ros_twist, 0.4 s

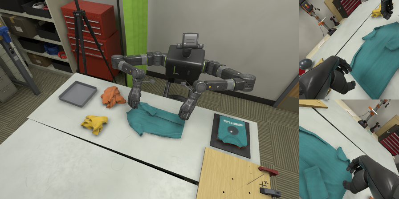R 540 -261 109, -5 2 -100, 100 -3 -5, 31, tips 15 24 124, 21 70 125, 4 70 125, -13 70 122, -27 72 109. L 553 63 121, 0 0 -100, -91 42 0, 30, tips 15 -24 124, 21 -69 125, 4 -69 125, -13 -70 122, -28 -72 109. Base. Camera 1304 6 1026, -66 -16 -73, -25 97 2

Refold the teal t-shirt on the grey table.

right_twist: {linear: {x: -0.040, y: 0.052, z: -0.040}, angular: {x: 0.03, y: 0.17, z: -0.58}}
right_gripper: {position: 0.031}
right_thumb: {thumb_x: 0.000, thumb_y: 0.000, thumb_z: 0.000}
right_index: {index_x: 0.000, index_y: 0.000, index_z: 0.000}
right_middle: {middle_x: 0.000, middle_y: 0.000, middle_z: 0.000}
right_ring: {ring_x: 0.000, ring_y: 0.000, ring_z: 0.000}
right_little: {little_x: 0.000, little_y: 0.000, little_z: 0.000}
left_twist: {linear: {x: 0.000, y: 0.000, z: 0.000}, angular: {x: 0.00, y: 0.00, z: 0.00}}
left_gripper: {position: 0.030}
left_thumb: {thumb_x: 0.000, thumb_y: 0.000, thumb_z: 0.000}
left_index: {index_x: 0.000, index_y: 0.000, index_z: 0.000}
left_middle: {middle_x: 0.000, middle_y: 0.000, middle_z: 0.000}
left_ring: {ring_x: 0.000, ring_y: 0.000, ring_z: 0.000}
left_little: {little_x: 0.000, little_y: 0.000, little_z: 0.000}
cmd_vel: {linear: {x: 0.000, y: 0.000}, angular: {z: 0.000}}
